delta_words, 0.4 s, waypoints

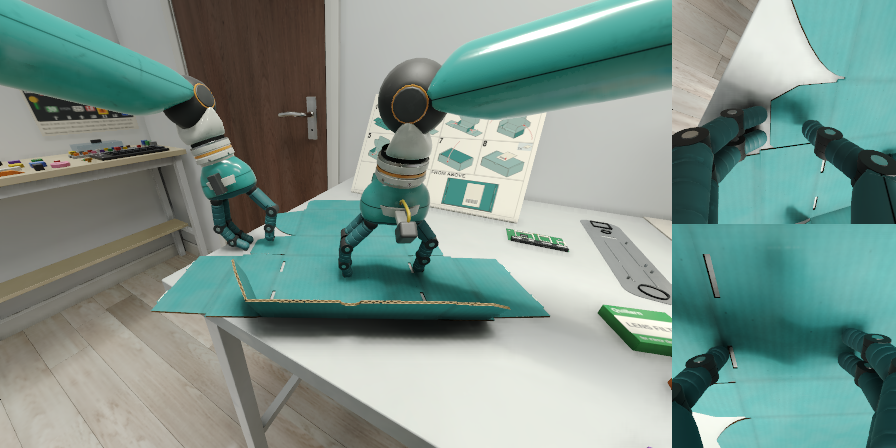R 75 232 318, -2 99 15, -100 -2 -2, 97, tips 0 -57 145, 12 57 146, -12 56 147. L -149 230 400, 29 96 -1, 96 -29 -1, 30, tips 0 24 146, 12 -22 146, -12 -22 146. Base. Head -3 27. Camera 252, 0 45 89, 100 0 0

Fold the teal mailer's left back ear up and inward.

R right 1 down 16 near 4 tipright 2 close 15t500504501i500497503m500500500 L right 15 down 3 away 1 tipaway 0 open 1t500500500i500500500m500500500 B500500500
